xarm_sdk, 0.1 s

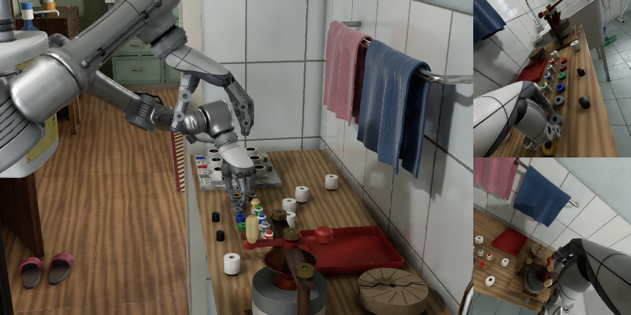R 536 -289 1168, 0 0 -100, 100 0 0, 104, tips 9 -10 133, 25 112 135, 7 113 135, -11 113 131. L 564 168 817, 0 0 -100, -66 75 0, 9, tips 16 -34 134, 17 -71 135, 7 -47 76, -11 -43 68. Base. Camera 625 -1321 1492, -4 94 -35, 100 4 0
right.set_servo_cartesian([536.4, -289.5, 1168.2, -179.9, -0.1, 90.0])
right.set_gripper_position(850)
right.move_thumb(8.8, -9.9, 133.1)
right.move_index(24.9, 112.2, 134.9)
right.move_middle(6.5, 112.7, 135.3)
right.move_ring(-11.4, 113.1, 131.3)
left.set_servo_cartesian([563.7, 168.0, 816.8, 179.8, 0.1, -138.6])
left.set_gripper_position(74)
left.move_thumb(15.9, -34.1, 133.6)
left.move_index(16.9, -71.3, 135.1)
left.move_middle(6.7, -47.2, 76.3)
left.move_ring(-10.7, -43.4, 68.2)
base.move(0.0, 0.0, 0.0)

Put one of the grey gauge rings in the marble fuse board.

right.set_servo_cartesian([536.2, -289.5, 1168.2, -179.9, 0.0, 90.0])
left.set_servo_cartesian([563.7, 168.6, 833.9, 179.8, 0.1, -138.6])
left.set_gripper_position(0)
left.move_thumb(16.6, -42.8, 131.1)
left.move_index(17.8, -63.0, 133.2)
left.move_middle(6.7, -47.2, 73.3)
left.move_ring(-10.7, -43.5, 65.8)
base.move(0.0, -0.1, 0.0)
